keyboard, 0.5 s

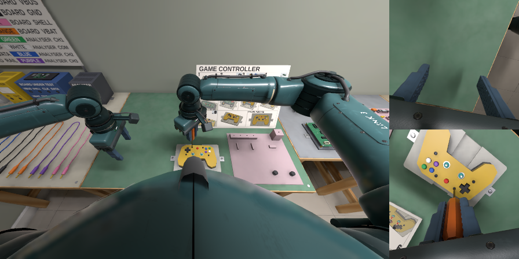R -11 412 297, 1 100 -1, -68 0 -74, 19. L -258 408 243, 0 100 0, -1 0 -100, 74. Base. Head 0 52. Camera 535, 0 78 62, 100 0 0

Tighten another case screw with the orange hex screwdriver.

R> f7 e25 x19
